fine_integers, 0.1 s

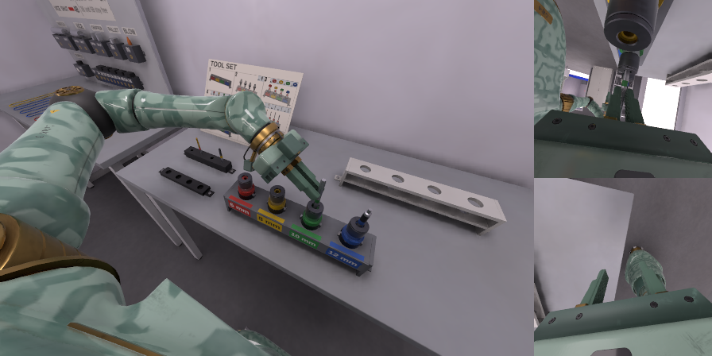R 314 -403 1053, 0 0 -100, -92 -40 0, 55. L 408 64 1042, -14 -86 -50, 99 -17 0, 9. Base. Head 28 46. Camera 163 39 1312, 61 33 -72, 48 -88 0
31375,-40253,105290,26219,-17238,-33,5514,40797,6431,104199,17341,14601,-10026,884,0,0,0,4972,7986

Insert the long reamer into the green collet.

31370,-40265,105288,26218,-17238,-34,5514,40760,6376,103356,17357,14612,-10036,22,2,-3,2,4946,7986
